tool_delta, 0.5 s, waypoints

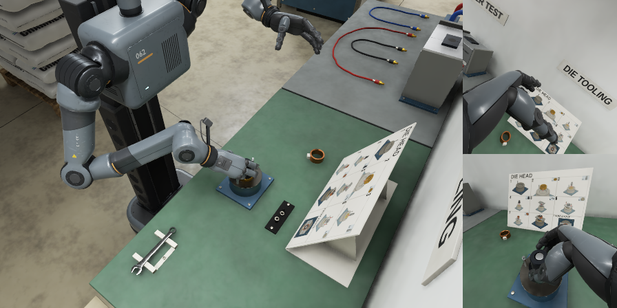R 22 805 653, 37 77 52, 82 0 -58, 47, tips 17 15 123, 26 79 124, 6 78 124, -13 40 66. L 180 514 857, 7 27 -96, -100 3 -6, 96, tips 17 13 122, 29 -106 123, 6 -107 125, -18 -107 121. Base. Camera 918, -2 76 65, 100 3 0

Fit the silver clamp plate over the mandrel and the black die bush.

R514500483500500500501t500500500i500500500m500500500r500500501 L500500500 B500500500
